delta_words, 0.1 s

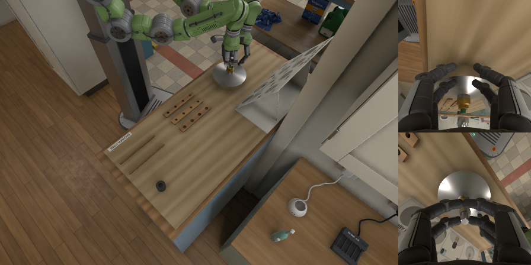R 152 823 859, 0 100 0, -11 0 99, 0, tips 18 -9 130, 18 4 130, -18 14 131, -18 -14 131. L 208 904 944, -17 90 -39, 91 0 -41, 30, tips 18 23 146, 18 -23 147, -18 -23 146, -18 23 147. Base. Camera 1835, 2 87 49, 100 -2 0

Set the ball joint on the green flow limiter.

R right 1 near 1 tipaway 0t500501499i500497499m500497499r500503499 L down 3 tipaway 0 open 1t500500500i500500500m500500501r500500500
